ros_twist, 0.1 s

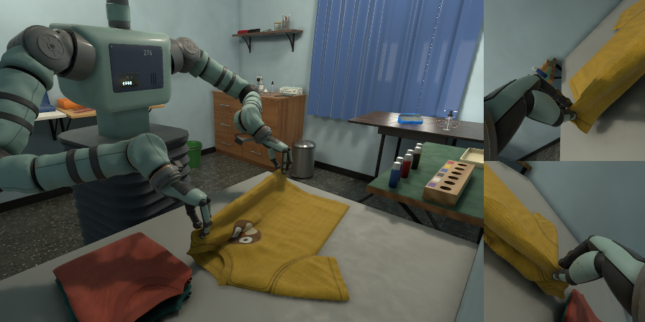R 502 -212 71, 26 0 -97, 97 0 26, 0, tips 13 31 105, 18 42 105, 3 42 106. L 502 178 71, 26 0 -97, -97 0 -26, 0, tips 13 -29 105, 18 -41 105, 3 -39 104. Base. Camera 827 -577 398, -50 79 -34, 84 54 0

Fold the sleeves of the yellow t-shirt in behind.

right_twist: {linear: {x: -0.006, y: 0.004, z: -0.003}, angular: {x: 0.00, y: 0.00, z: 0.00}}
right_gripper: {position: 0.000}
right_thumb: {thumb_x: 0.000, thumb_y: 0.000, thumb_z: 0.000}
right_index: {index_x: 0.000, index_y: 0.000, index_z: 0.000}
right_middle: {middle_x: 0.000, middle_y: 0.000, middle_z: 0.000}
left_twist: {linear: {x: 0.000, y: 0.000, z: 0.000}, angular: {x: 0.00, y: 0.00, z: 0.00}}
left_gripper: {position: 0.000}
left_thumb: {thumb_x: 0.000, thumb_y: 0.000, thumb_z: 0.000}
left_index: {index_x: 0.000, index_y: 0.000, index_z: 0.000}
left_middle: {middle_x: 0.000, middle_y: 0.000, middle_z: 0.000}
cmd_vel: {linear: {x: 0.000, y: 0.000}, angular: {z: 0.00}}
